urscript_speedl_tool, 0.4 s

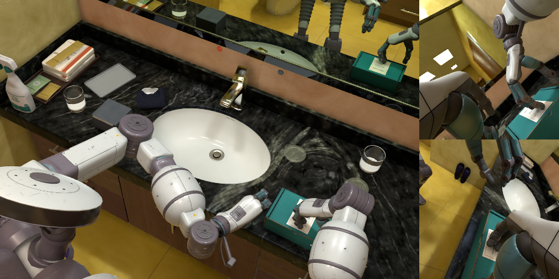R 361 1325 751, 16 98 -6, -75 17 64, 67, tips 21 14 154, 29 101 155, 6 102 154. L 182 1254 786, 43 71 56, -61 69 -40, 22, tips 21 -37 153, 30 -79 154, 5 -80 154. Base. Camera 2242, 1 76 65, 100 -2 0

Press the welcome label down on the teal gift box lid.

speedl(in_tool([0.001, 0.002, 0.009, 0.00, 0.00, 0.00]), a=5) # right
rq_move(110) # right
set_thumb([0.000, 0.000, 0.000]) # right
set_index([0.000, 0.000, 0.000]) # right
set_middle([0.000, 0.000, 0.000]) # right
speedl(in_tool([0.000, 0.000, 0.000, 0.00, 0.00, 0.00]), a=5) # left
rq_move(207) # left
set_thumb([0.000, 0.000, 0.000]) # left
set_index([0.000, 0.000, 0.000]) # left
set_middle([0.000, 0.000, 0.000]) # left
set_base([0.000, 0.000, 0.000])
